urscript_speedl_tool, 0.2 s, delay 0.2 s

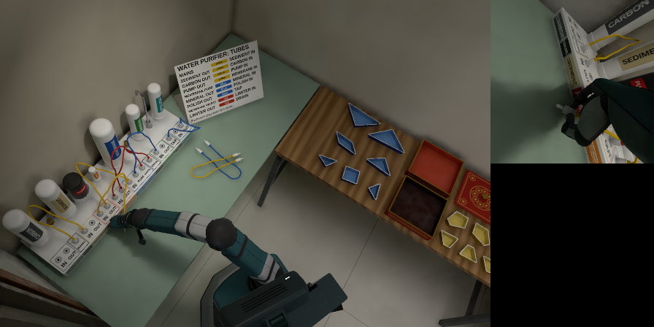R -327 1557 480, 4 96 27, -100 4 1, 1, tips 18 34 106, 19 57 108, 6 43 65. Base. Camera 1580, 10 89 45, 99 -11 0

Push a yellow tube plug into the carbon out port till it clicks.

speedl(in_tool([0.079, -0.068, -0.103, -0.33, -0.38, -0.36]), a=5)
rq_move(255)
set_thumb([0.000, 0.000, 0.000])
set_index([0.000, 0.000, 0.000])
set_middle([0.000, 0.000, 0.000])
set_base([0.000, 0.000, 0.00])
